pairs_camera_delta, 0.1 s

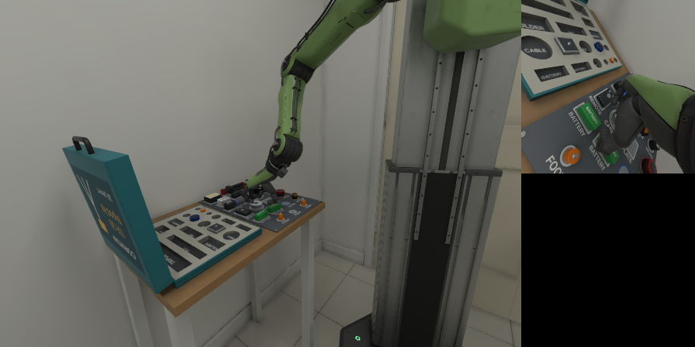R 1 104 792, 13 88 46, -95 -2 31, 29, tips 16 16 107, 16 77 108, 7 43 74, -10 40 66. Base. Camera 1159, -6 -96 -27

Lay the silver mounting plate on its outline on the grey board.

position x=-20 y=+5 z=-14 rotation rx=-1.1 ry=-8.1 rz=-4.3 grip=+1 thumb thumb_x=+0 thumb_y=+0 thumb_z=+0 index index_x=+0 index_y=+0 index_z=+0 middle middle_x=+0 middle_y=+0 middle_z=+0 ring ring_x=+0 ring_y=+0 ring_z=+0 | base forward=+0 left=+0 turn_left=+0.0
